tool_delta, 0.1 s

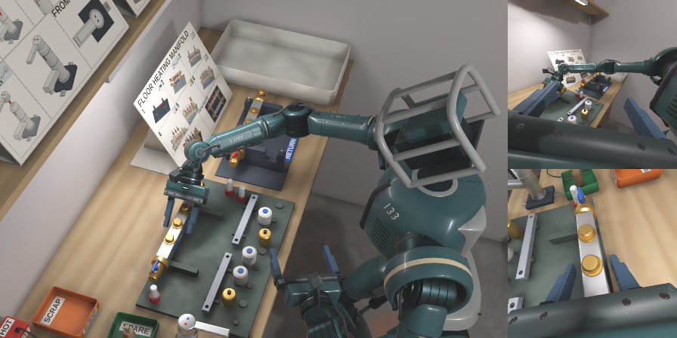R -147 1378 1042, -22 67 -71, -95 0 30, 56. L 147 1128 786, -19 7 98, 98 12 18, 110. Base. Camera 2241, 3 74 67, 100 -4 0

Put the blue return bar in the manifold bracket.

R500500499500500500460 L500500500
